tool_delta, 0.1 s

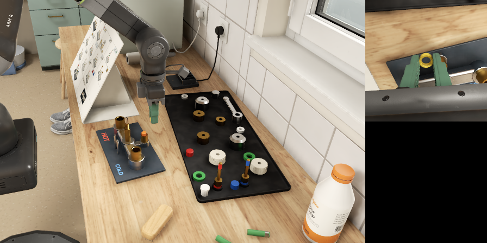R -64 579 872, 1 100 0, 24 0 -97, 20. Base. Camera 670, 2 56 83, 100 -4 0

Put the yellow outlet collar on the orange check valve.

R476520503500499499480 B500500500
